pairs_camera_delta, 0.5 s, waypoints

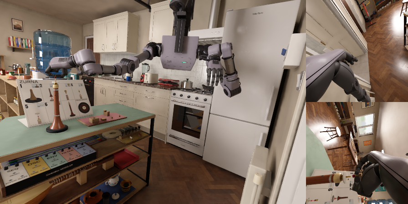R -541 -141 825, -61 53 59, -77 -23 -59, 0, tips 15 36 108, 21 53 109, 5 45 63, -12 42 56, -28 40 51. L 326 -110 870, -9 98 19, 23 -17 96, 96, tips 15 12 123, 26 -105 124, 5 -106 125, -16 -106 122, -40 -102 103. Base. Camera 377, 8 -98 -20

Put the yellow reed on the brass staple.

R: position x=-1 y=+10 z=+2 rotation rx=+0.2 ry=+0.0 rz=-0.2 thumb thumb_x=+1 thumb_y=+5 thumb_z=-2 index index_x=+0 index_y=-3 index_z=-2 middle middle_x=+0 middle_y=+0 middle_z=+0 ring ring_x=+0 ring_y=+0 ring_z=+0 little little_x=+0 little_y=-1 little_z=+1 | L: position x=+0 y=+0 z=+0 | base forward=+0 left=+0 turn_left=+0.0
